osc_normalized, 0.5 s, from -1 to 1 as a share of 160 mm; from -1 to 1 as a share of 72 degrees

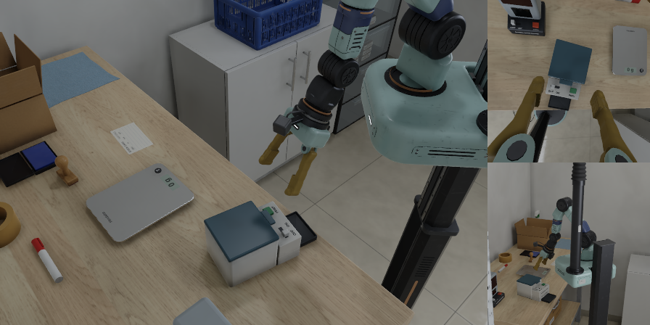R 315 158 223, 38 24 -89, 54 -84 0, 80. Camera 344 747 796, 5 -73 -68, -100 -7 1

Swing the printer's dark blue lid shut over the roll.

[-0.004, -0.002, 0.015, -0.002, 0.001, 0.000, -0.60]
